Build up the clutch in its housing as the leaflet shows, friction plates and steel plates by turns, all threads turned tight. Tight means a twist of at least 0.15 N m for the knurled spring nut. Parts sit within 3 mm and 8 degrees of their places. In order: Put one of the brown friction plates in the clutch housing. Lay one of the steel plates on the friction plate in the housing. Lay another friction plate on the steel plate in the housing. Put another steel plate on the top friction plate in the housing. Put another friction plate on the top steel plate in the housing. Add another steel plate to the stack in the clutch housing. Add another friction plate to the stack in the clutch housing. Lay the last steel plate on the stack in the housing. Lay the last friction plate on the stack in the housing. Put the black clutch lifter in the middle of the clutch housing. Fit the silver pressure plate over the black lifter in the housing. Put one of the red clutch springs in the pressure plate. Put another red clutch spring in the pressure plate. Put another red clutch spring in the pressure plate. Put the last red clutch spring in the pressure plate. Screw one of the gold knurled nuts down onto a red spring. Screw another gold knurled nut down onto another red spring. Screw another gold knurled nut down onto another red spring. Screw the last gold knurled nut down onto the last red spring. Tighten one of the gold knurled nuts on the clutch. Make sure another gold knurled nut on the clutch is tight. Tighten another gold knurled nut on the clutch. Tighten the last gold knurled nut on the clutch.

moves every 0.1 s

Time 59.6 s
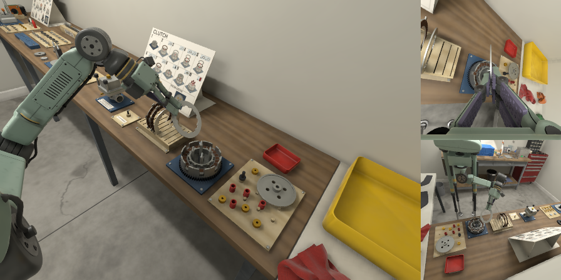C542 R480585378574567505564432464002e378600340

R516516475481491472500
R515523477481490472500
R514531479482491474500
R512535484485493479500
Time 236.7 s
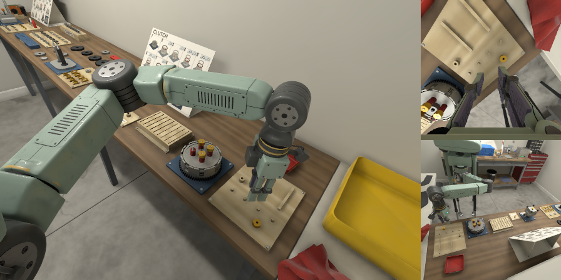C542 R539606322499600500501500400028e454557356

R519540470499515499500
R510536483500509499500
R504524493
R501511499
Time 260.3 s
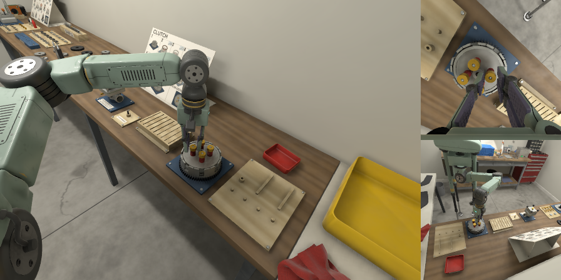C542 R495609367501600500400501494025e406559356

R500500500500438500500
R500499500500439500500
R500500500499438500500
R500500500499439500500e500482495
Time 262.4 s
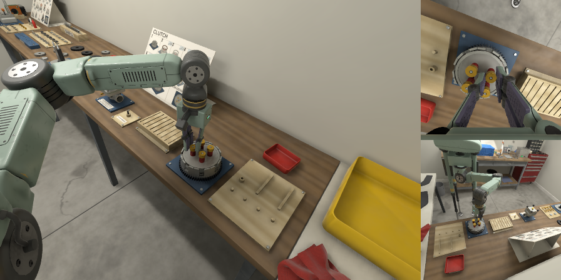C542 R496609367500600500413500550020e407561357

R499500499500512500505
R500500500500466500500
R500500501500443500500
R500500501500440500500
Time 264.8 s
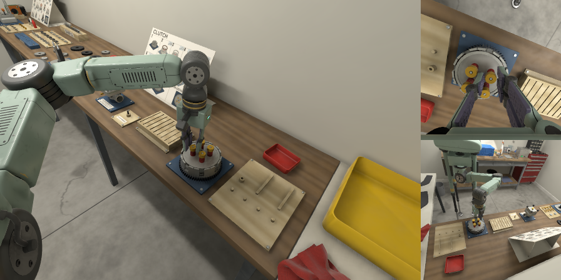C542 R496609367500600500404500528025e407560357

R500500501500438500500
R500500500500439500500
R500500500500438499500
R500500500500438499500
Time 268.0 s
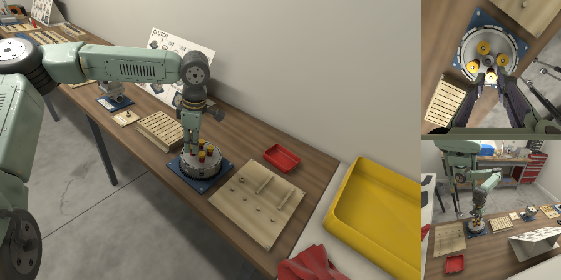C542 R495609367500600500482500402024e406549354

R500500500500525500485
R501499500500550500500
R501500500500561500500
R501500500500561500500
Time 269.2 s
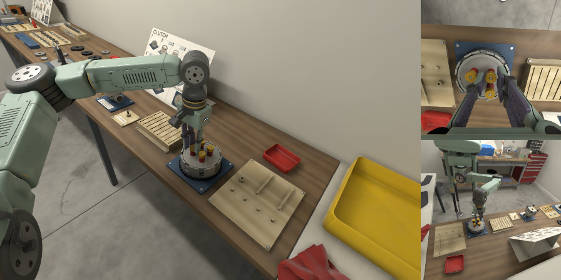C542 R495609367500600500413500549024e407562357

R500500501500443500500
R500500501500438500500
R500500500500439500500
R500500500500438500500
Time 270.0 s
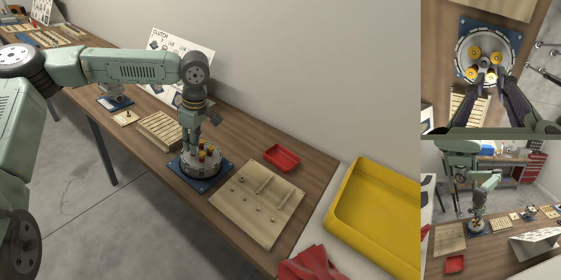C542 R495609367500600501460500409024e406552355

R500500500499489500500
R500500500500532500500
R500500500500557500500
R499500500500561500500
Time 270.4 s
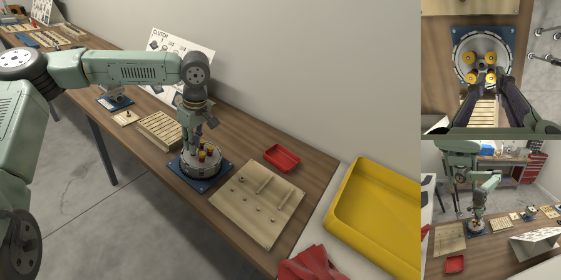C542 R496609367500600500424500435020e406554355

R499500500500562500500
R499500500500559500500
R499500500500545500500
R499500500501530500500
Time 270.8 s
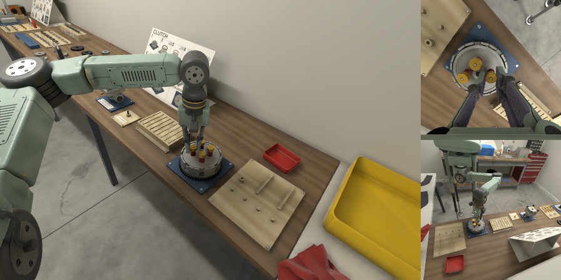C542 R496609367500600500400500503019e406560357

R500500500501523500500
R500500500500521501500
R500500500500521501500
R499500500500521500500
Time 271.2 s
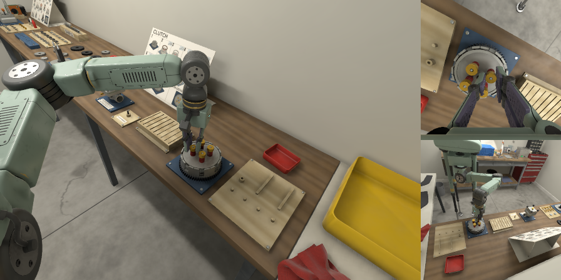C542 R496609367500600500405500532019e407561357

R499500500500521500500
R500500500500493500500
hold
hold
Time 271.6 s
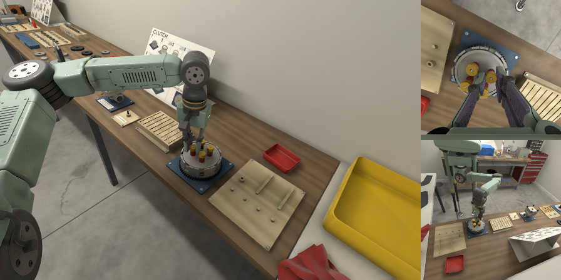C542 R496609367500600500405500531019e407561357

hold
hold
R500500500500498500510
R500498500500498500508
R500494500
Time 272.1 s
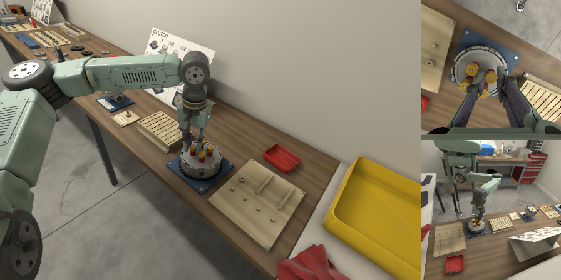C542 R496609367500600500404500529026e407561357

R501489502500499500500
R509488510500495500500
R517491518500491500500
R517498519500490501500
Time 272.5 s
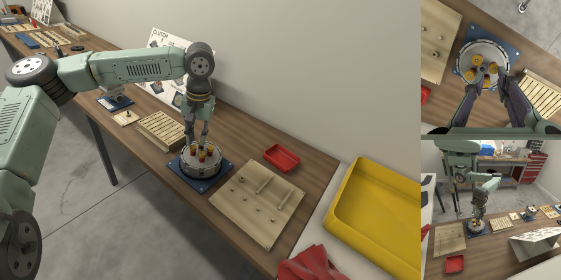C542 R499605371500600500402500522027e411558358

R511504513500493500500
R505505507501496500500
hold
hold
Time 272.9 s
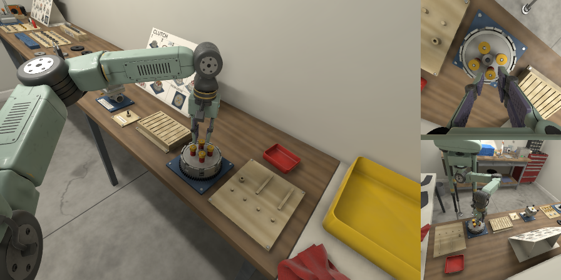C542 R502606374499600500401499515027e415558358

hold
R501502500500502499500
R502505499500504499500
R501507499
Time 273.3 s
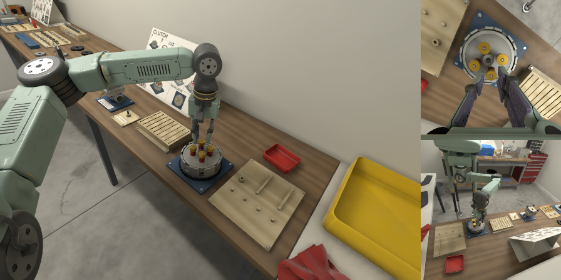C542 R503607374500600500402500518027e414559358

R500506500500502500500
R500504500
R500503500500500500482
R500501500500501500500
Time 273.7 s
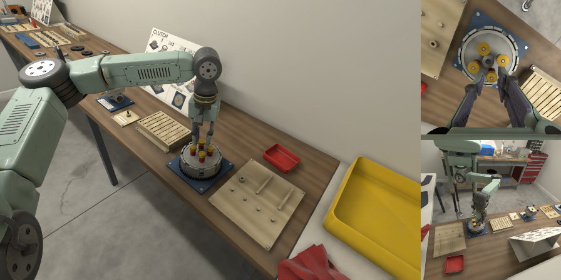C542 R503609374500600500402500520027e414560359

R500500500500504500500
R500500500500515500500
R500500500500528500500
R500500500500535500500
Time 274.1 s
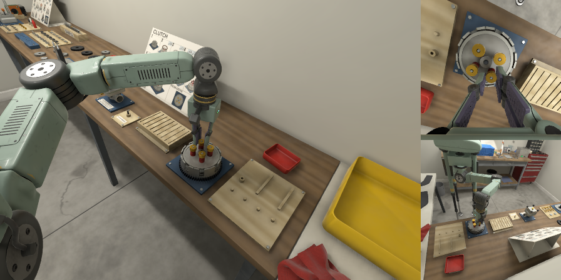C542 R502609374500600500409500541019e414561359

R500500500500536500500
R500500500500536500500
R500500500500537500500
R500500500500537500500
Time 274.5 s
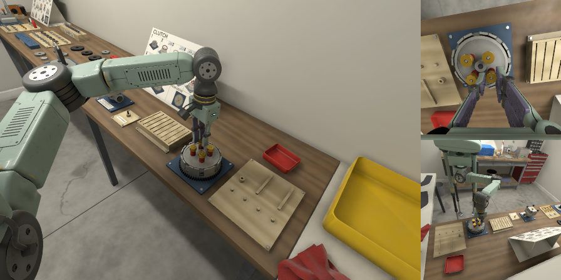C542 R502609374500600500442500581019e414563359

R500500500500534500500
R500500500500521500500
R500500500500504500510
R500500500500481500506
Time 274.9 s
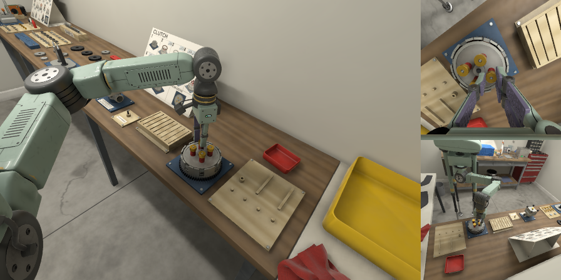C542 R502609374500600500467500594020e415564359

R501500500500462500500
R501500500500453500500
R500500500500452500500
R499500500500450500500
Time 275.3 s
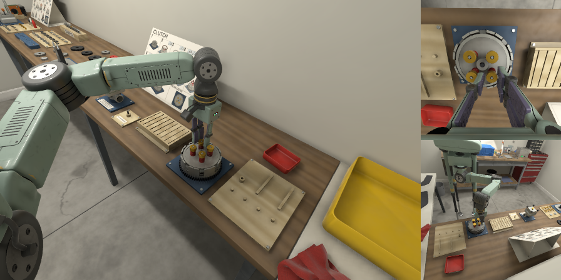C542 R503609374500600500420500559025e414562359

R500500500500454500484
R500500500500470500500
R500500500500491500500
R501500500500513499500
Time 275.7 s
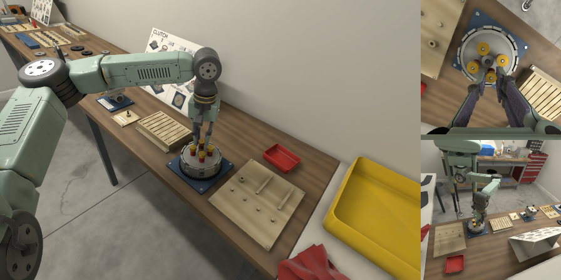C542 R502609374500600500402500520020e414560358

R501500500500529499500
R501500499500537500500
R501500499500538500500
R501500499500538500500
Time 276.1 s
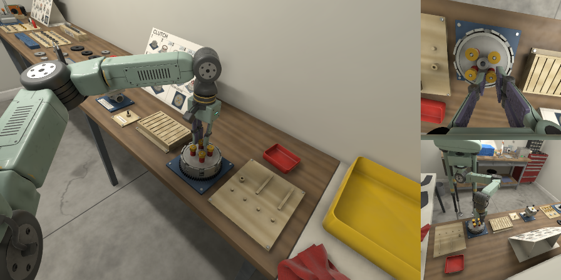C542 R502609374500600500421500561019e414562359

R500500499500539500500
R500500499500539500500
R500500499500536500500
R500500500500523500500
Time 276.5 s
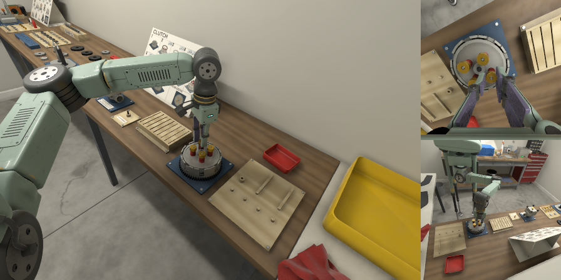C542 R502609374500600500464500593020e414564359

R500500500500509500500
hold
hold
hold
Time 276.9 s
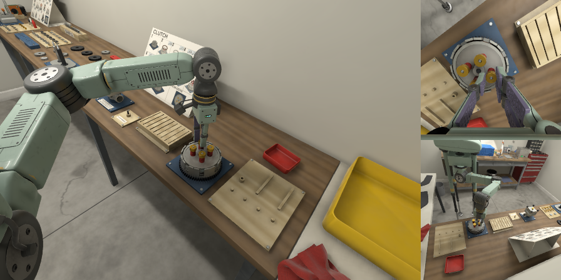C542 R502609374500600500471500596019e414564359

R501500500500496500510
R501500500500476500506
R501500500500455500500
R500500500500444500500
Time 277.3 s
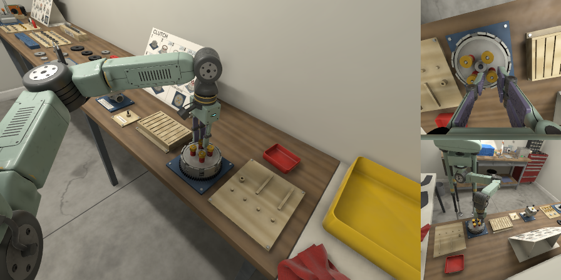C542 R503609374500600500433500575025e415563359

R499500501499444500484
R499500501499463499500
R500499500500488499500
R500499500501513500500
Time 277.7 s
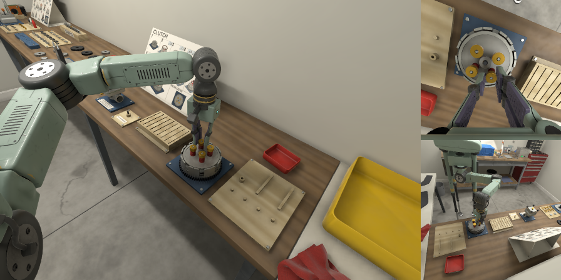C542 R502609374501600500409501542020e414561359

R500499500501531500500
R500500500500540500500
R501500500500539500500
R501500500500529500500
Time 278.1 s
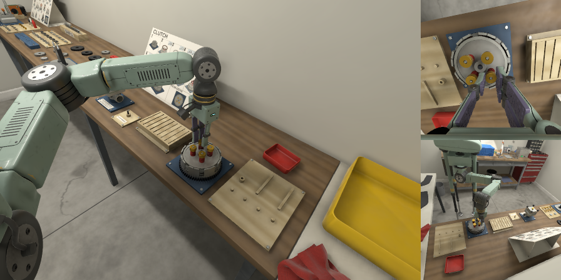C542 R502609374500600500442500582020e414563359

R501500500500521500500
R499500500500493500500
R499500500500486500500
hold
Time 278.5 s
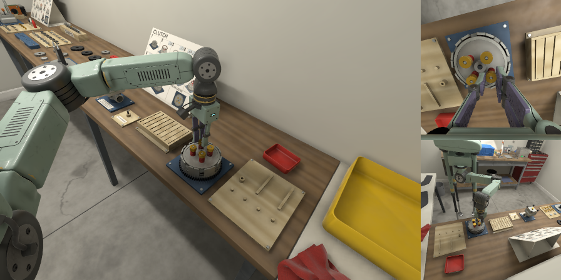C542 R502609374500600500441500581019e414563359

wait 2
R500500500500499500510
R500499500500498500508
R500494500
R499490499500497500500
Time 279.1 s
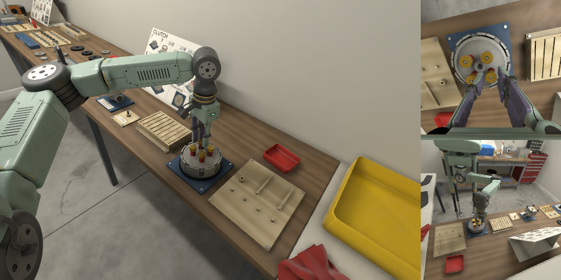C542 R502608374501600500440500580027e414562359

R498489497500487500500
R496490495500473501500
R494493493499459501500
R492497492499450500500
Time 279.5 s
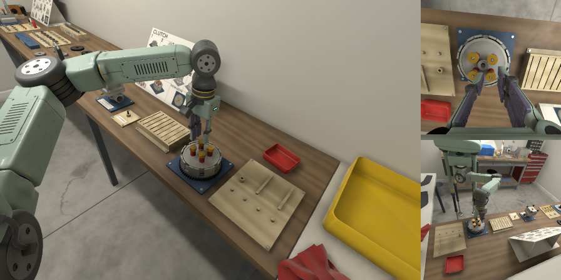C542 R500604372500600500411500546027e412558358

R491499491500446500500
R491500491500445500500
R493501491500450500500
R493502493500457500500
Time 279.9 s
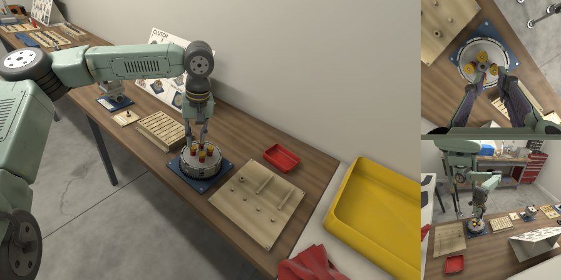C542 R497604368500600500402500480027e408554356

R495504495499468500500
R497505497499480500500
R499504499500491500500
hold
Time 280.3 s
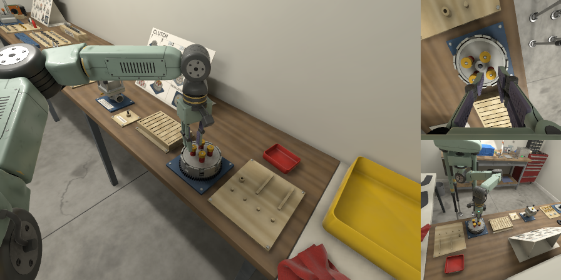C542 R496606367500600500414500449027e406552355

hold
hold
R500503500500502500500
R501506500500503500500
R501507500500503500500
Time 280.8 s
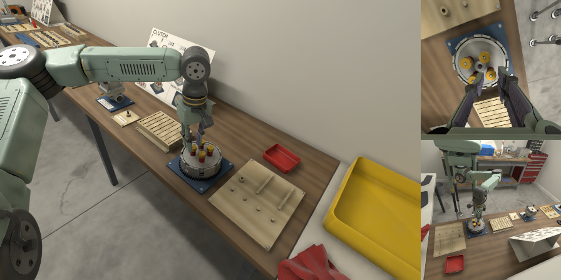C542 R496607367500600500413500450027e406553355

R500506500
R500505500
R500503500500500500482
R500501500500501500500
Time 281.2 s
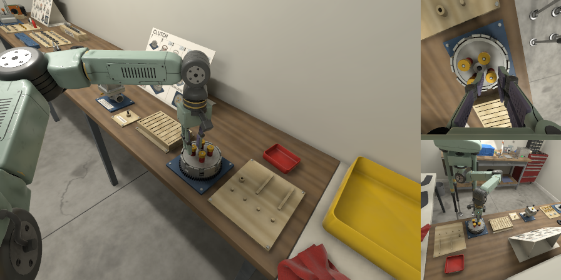C542 R496609367500600500412500452026e406554355

R500500500500503500500
R500500500500509500500
R500500500500516500500
R500500500500520500500
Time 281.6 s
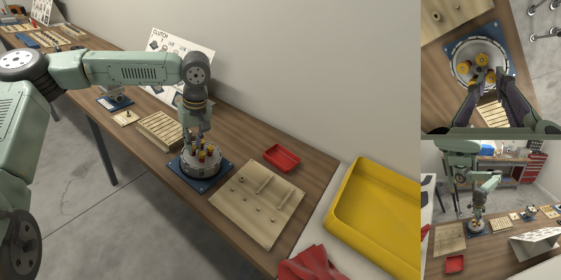C542 R496609367500600500407500463020e406555356

R500500501500520500500
R500500501500516500500
R500500501500511500500
R500500501500508500500
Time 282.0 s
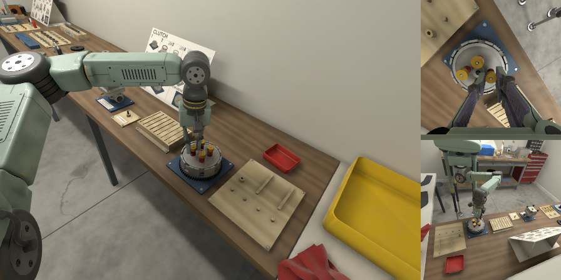C542 R496609367500600500401500485019e406557356

R501500501500508500500
R501500501500508500500
R500500501500508500500
R500500501500507500500
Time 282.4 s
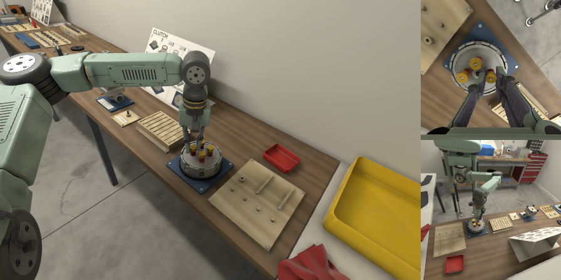C542 R496609367500600499400500496019e407557356

R500500501501507500500
R501500501501508500500
R501500501500508500500
R500500500500499500500
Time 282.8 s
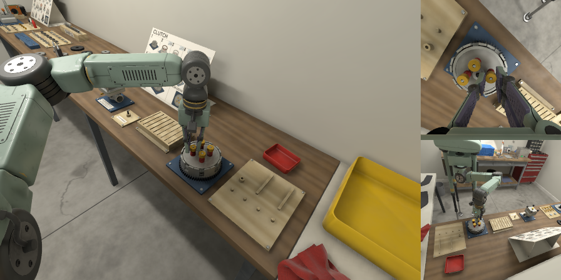C542 R496609367499600500400499505019e407558356

hold
hold
hold
hold
R500500500500499500510
